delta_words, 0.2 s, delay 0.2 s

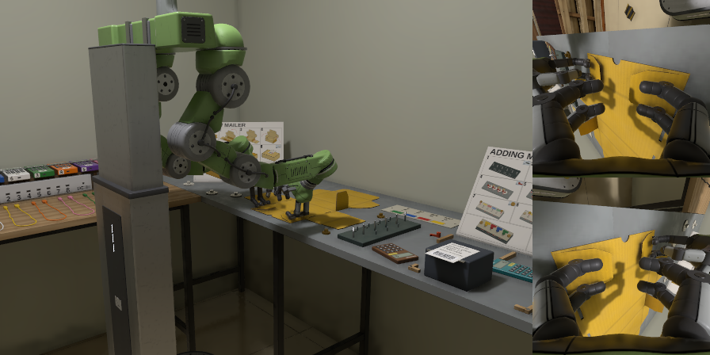R 67 472 1643, -43 71 55, -43 -70 56, 44, tips 18 -30 130, 18 30 131, -18 30 131, -18 -31 131. L 7 473 1718, 43 71 -55, -44 70 56, 44, tips 18 30 130, 18 -30 131, -18 -30 131, -18 30 130. Base. Camera 510, 0 22 98, 100 1 0

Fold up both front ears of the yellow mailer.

R right 6 up 9 near 6 tipnear 2 tipright 2 open 2t499498502i500500500m500500500r500500501 L left 4 up 8 away 5 tipaway 2 tipleft 2 open 3t500503501i500500500m500500500r500500500 B500500500
